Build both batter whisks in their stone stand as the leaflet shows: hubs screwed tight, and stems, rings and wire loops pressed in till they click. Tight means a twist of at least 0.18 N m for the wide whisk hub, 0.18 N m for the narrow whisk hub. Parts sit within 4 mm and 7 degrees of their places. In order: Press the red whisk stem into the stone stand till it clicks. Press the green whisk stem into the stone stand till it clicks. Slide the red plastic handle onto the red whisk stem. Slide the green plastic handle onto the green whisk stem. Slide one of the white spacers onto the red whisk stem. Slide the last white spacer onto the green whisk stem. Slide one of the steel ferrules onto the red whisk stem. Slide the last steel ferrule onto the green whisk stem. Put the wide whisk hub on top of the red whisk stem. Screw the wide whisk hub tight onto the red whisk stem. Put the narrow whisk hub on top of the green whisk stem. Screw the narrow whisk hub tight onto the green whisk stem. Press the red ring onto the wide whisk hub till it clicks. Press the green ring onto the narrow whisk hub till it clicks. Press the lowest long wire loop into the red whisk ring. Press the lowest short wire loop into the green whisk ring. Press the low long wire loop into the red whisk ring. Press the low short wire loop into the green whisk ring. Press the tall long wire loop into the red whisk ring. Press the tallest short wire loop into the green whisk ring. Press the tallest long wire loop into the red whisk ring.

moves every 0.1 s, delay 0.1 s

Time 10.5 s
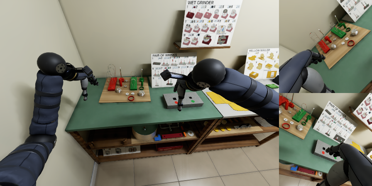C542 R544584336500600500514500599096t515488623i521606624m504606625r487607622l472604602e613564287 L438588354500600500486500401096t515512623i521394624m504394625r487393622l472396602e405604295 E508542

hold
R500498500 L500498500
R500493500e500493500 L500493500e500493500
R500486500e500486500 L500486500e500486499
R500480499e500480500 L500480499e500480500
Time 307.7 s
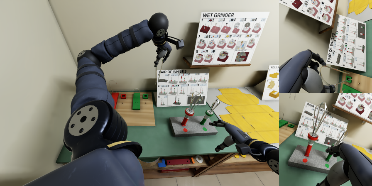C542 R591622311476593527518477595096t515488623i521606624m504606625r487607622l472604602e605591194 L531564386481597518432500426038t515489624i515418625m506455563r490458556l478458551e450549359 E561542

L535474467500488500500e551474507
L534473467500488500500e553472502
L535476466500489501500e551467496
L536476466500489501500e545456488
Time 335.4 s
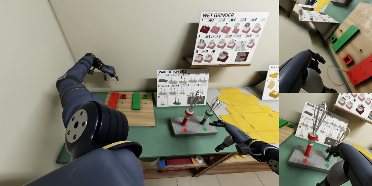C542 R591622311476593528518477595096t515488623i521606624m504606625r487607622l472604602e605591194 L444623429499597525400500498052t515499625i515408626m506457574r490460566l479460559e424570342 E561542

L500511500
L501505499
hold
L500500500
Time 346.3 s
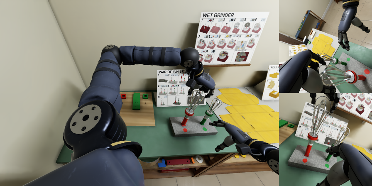C542 R591622311476593528518477595096t515488623i521606624m504606625r487607622l472604602e605591194 L574589348508597524404500528041t515491625i515415626m506455563r490457556l478458551e471547363 E561542

Lt500503500i500498500
Lt500504500i500497500
Li500497500
Li500497500
Lm500501505r500502503l500501501
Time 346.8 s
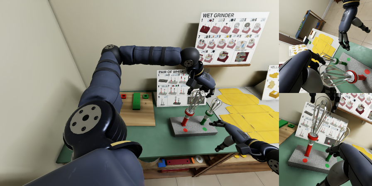C542 R591622311476593528518477595096t515488623i521606624m504606625r487607622l472604602e605591194 L574589348508597525404500528048t515496625i515411626m506455563r490457556l478458551e471547363 E561542

Lt500501500i500498500m500501506r500502507l501502505
Lt500502500m500499507r500501505l500502504
L500493500m500500506r500500503l501502506
L500480500m500500505r500500502l500501504
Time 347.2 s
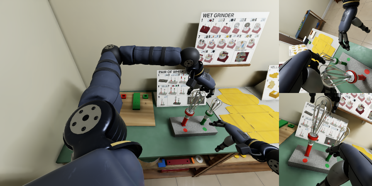C542 R591622311476593528518477595096t515488623i521606624m504606625r487607622l472604602e605591194 L574589348507597524404500528050t515497625i515409626m506456569r490459562l478460555e471547363 E561542

L500466500m500501504l500501504
L500457499r500500502l500500502
L500456499r500500502
L500458500
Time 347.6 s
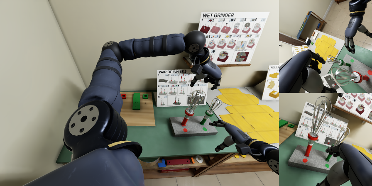C542 R591622311476593528518477595096t515488623i521606624m504606625r487607622l472604602e605591195 L574573348508597524404500528050t515498625i515409626m506457574r490459564l478461559e472543363 E561542

L500469500r500500502e506487498
L500485500r500501501
hold
hold
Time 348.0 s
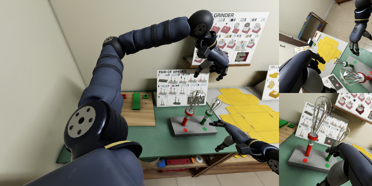C542 R591622311476593528518476595096t515488623i521606624m504606625r487607622l472604602e605591195 L574562348507597524404500528050t515498625i515409626m506457574r490460566l479461559e474539362 E561542

hold
hold
hold
hold
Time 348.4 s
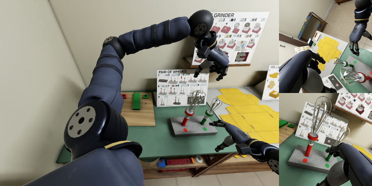C542 R591622311476593528518477595096t515488623i521606624m504606625r487607622l472604602e605591194 L574563348507597524404500528050t515498625i515409626m506457574r490460566l479461559e474539362 E561542

hold
hold
hold
hold
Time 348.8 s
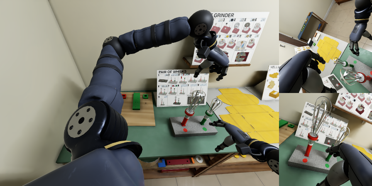C542 R591622311476593528518476595096t515488623i521606624m504606625r487607622l472604602e605591195 L574563348507597524404500528050t515498625i515409626m506457574r490460566l479461559e474539362 E561542

done
